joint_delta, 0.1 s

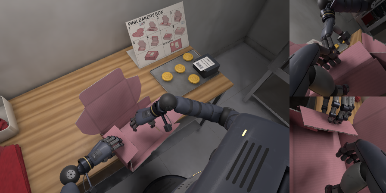R joints 32 27 -45 117 51 -79 -7, 431 -30 892, 0 0 -100, 41 91 0, 67, tips 15 6 124, 21 88 125, 4 88 125, -13 87 122, -27 88 109. L joints 1 39 -11 109 105 -63 -71, 408 131 891, 11 -58 -80, -14 79 -59, 51, tips 15 -14 125, 21 -79 126, 4 -81 125, -13 -79 122, -27 -82 109. Torso joints 712. Base. Camera 132 154 1728, 45 -29 -84, -54 -84 0

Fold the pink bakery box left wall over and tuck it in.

R469484491588373437678501t500499500i500500500m500500500r500501500l499502499 L501500498497496500502496t500499500i500500500m500509499r500500500l500500500 B500500500
